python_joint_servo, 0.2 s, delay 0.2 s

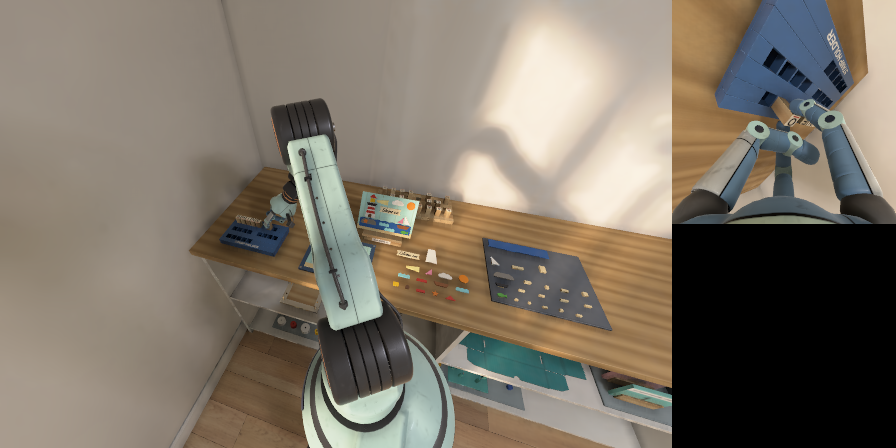R joints 58 50 92 61 43 -116, 414 -428 56, 54 16 -83, 82 12 56, 27, tips 0 28 102, 15 7 150, -17 8 150. Torso joints 314. Base. Head -73 46. Camera -8 133 728, 20 -67 -72, -96 -28 0
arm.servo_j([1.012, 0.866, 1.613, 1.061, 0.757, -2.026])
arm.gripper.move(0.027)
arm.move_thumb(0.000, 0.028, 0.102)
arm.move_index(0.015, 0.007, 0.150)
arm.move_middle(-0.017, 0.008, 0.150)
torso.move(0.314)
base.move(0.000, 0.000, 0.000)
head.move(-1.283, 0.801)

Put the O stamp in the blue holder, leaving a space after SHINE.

arm.servo_j([1.011, 0.878, 1.611, 1.071, 0.752, -2.038])
arm.gripper.move(0.012)
arm.move_index(0.011, 0.007, 0.149)
arm.move_middle(-0.013, 0.008, 0.149)
head.move(-1.281, 0.800)
